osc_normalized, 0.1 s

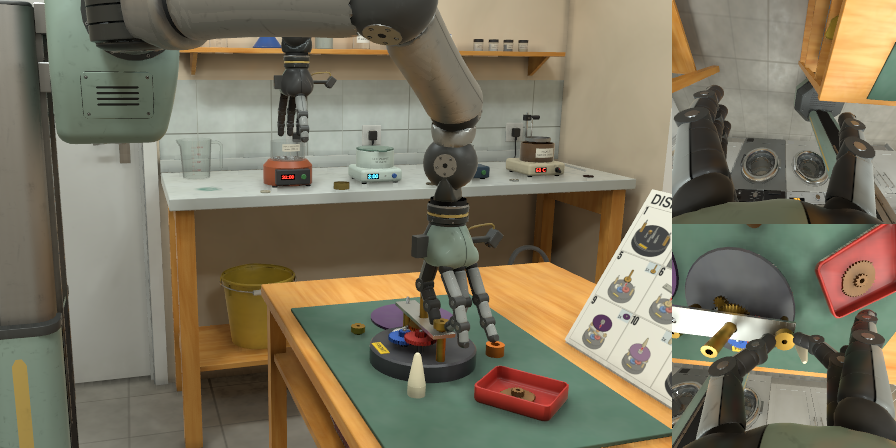R 495 -284 952, -1 0 -100, 22 -98 0, 18, tips 0 -18 144, 23 85 142, 0 17 146, -23 77 145. L 441 429 1165, 0 0 -100, 0 -100 0, 126, tips 0 76 145, 23 -74 147, 0 -74 147, -23 -74 147. Base. Camera 59 -1200 1320, 28 94 -22, 96 -28 1

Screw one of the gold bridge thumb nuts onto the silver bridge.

[0.000, -0.004, -0.001, 0.001, 0.000, -0.339, 0.95, 0.000, 0.000, 0.000, 0.000, 0.000, 0.000, 0.000, 0.000, 0.000, 0.000, 0.000, 0.000, 0.000, 0.000, 0.000, 0.000, 0.000, 0.000, -1.00, 0.000, 0.000, 0.000, 0.000, 0.000, 0.000, 0.000, 0.000, 0.000, 0.000, 0.000, 0.000, 0.000, 0.000, 0.000]
